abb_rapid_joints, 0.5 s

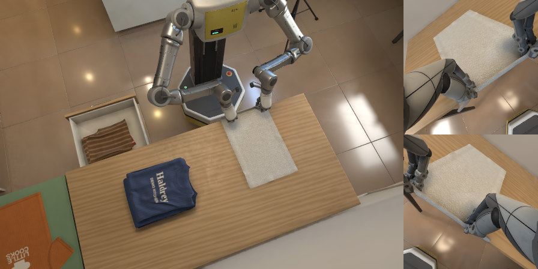R joints 53 45 -88 124 29 -73 97, 489 -71 829, -25 9 -96, 97 9 -24, 1, tips 17 39 136, 23 55 136, 7 57 136, -11 52 131. L joints 28 38 -58 124 25 -87 71, 488 104 828, -26 -8 -96, -96 9 25, 0, tips 17 -41 135, 24 -55 136, 6 -55 136, -12 -52 131. Torso joints 773. Base. Camera 1081 -469 2459, -31 11 -94, 33 94 0
T_ROB_R: MoveAbsJ [52.9,45.3,-87.5,124.0,29.2,-73.1,97.1], vmax, fine, tool0;
T_ROB_R: g_MoveTo 0.6;
T_ROB_R: Set_thumb [16.5,39.2,135.7];
T_ROB_R: Set_index [23.2,55.3,136.0];
T_ROB_R: Set_middle [6.6,56.7,136.0];
T_ROB_R: Set_ring [-11.1,51.7,131.1];
T_ROB_L: MoveAbsJ [28.0,38.0,-57.9,124.1,24.6,-87.0,71.1], vmax, fine, tool0;
T_ROB_L: g_MoveTo 0.0;
T_ROB_L: Set_thumb [16.9,-41.4,135.3];
T_ROB_L: Set_index [24.2,-54.7,135.9];
T_ROB_L: Set_middle [6.2,-55.4,136.3];
T_ROB_L: Set_ring [-11.6,-51.7,131.0];
Set_torso [773.3];
Set_base [0.0,0.0,0.0];

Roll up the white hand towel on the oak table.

T_ROB_R: MoveAbsJ [59.2,44.2,-84.2,115.9,57.1,-69.3,86.4], vmax, fine, tool0;
T_ROB_R: g_MoveTo 0.0;
T_ROB_R: Set_thumb [19.6,66.5,125.5];
T_ROB_R: Set_index [21.8,41.5,130.4];
T_ROB_R: Set_middle [6.0,49.0,132.2];
T_ROB_R: Set_ring [-11.1,51.6,131.0];
T_ROB_L: MoveAbsJ [34.8,36.4,-53.3,115.6,47.7,-92.1,68.0], vmax, fine, tool0;
T_ROB_L: Set_thumb [19.7,-67.4,124.5];
T_ROB_L: Set_index [21.6,-41.2,130.3];
T_ROB_L: Set_middle [6.0,-46.4,131.9];
T_ROB_L: Set_ring [-11.5,-52.4,131.3];
Set_torso [771.8];
Set_base [0.1,-0.1,0.0];
